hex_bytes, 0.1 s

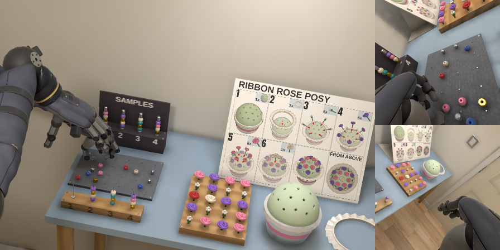R -150 800 1088, 0 100 0, 98 0 17, 96, tips 15 -12 123, 21 106 124, 4 106 125, -13 107 122, -28 104 102. L -132 1133 1464, 0 100 0, -96 0 -29, 9, tips 17 -30 106, 18 -64 108, 6 -44 74, -10 -40 66, -21 -39 59. Camera 1162, 6 56 83, 99 -11 0

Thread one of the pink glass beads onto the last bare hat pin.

80080080080080080000080080080080080080080080080080080080080080080080D7FC85280280080EE8D8007EC7FA80B8127FD800800800800800800800800800
